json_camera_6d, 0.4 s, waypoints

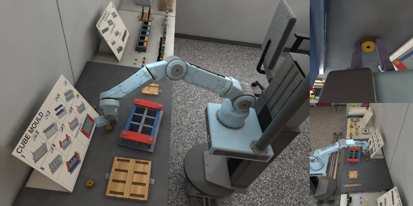R -222 123 1127, -10 69 71, -89 26 -37, 27. Base. Camera 928, 10 -69 -71
{"arm": {"position": [-0.222, 0.123, 1.127], "rotation": [0.444, 0.672, -0.593, -0.891, 0.260, -0.373], "gripper": 0.027}, "base": [0.000, 0.000, 0.000]}

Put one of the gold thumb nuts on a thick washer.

{"arm": {"position": [-0.221, 0.117, 1.121], "rotation": [0.444, 0.672, -0.593, -0.891, 0.259, -0.373], "gripper": 0.000}, "base": [0.000, 0.000, 0.000]}
